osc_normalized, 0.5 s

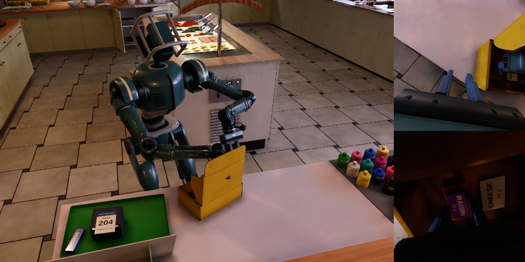R 522 -23 798, 0 -1 -100, 0 -100 1, 50. L 465 147 880, 50 -8 -86, -4 -100 7, 30. Base. Camera 1406 -795 1790, -69 52 -50, 61 79 -2

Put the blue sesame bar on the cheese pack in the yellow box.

[-0.010, -0.016, 0.183, 0.000, 0.000, 0.000, 0.09, 0.000, 0.000, 0.000, 0.000, 0.000, 0.000, 0.46, 0.000, 0.000, 0.000]
